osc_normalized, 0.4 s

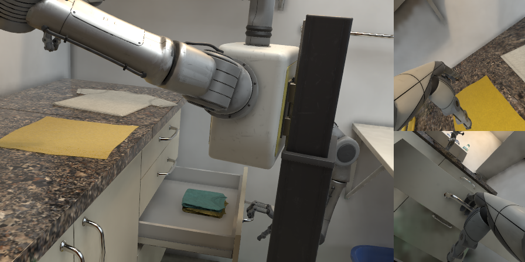R 61 -364 -20, 81 16 -57, 55 11 82, 88, tips 8 -14 131, 25 90 115, 5 91 120, -14 86 115. L 480 149 636, 0 0 -100, -97 -24 0, 104, tips 9 10 133, 25 -112 135, 6 -113 135, -11 -113 131. Base. Camera -152 1000 742, 31 -91 -28, -93 -35 8

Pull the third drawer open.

[-0.064, -0.011, 0.000, -0.004, -0.001, 0.003, -0.70, 0.000, 0.000, 0.000, 0.000, 0.000, 0.000, 0.000, 0.000, 0.000, 0.000, 0.000, 0.000, 0.000, 0.000, 0.000, 0.000, 0.000, 0.000, -1.00, 0.000, 0.000, 0.000, 0.000, 0.000, 0.000, 0.000, 0.000, 0.000, 0.000, 0.000, 0.000, 0.000, 0.000, 0.000]
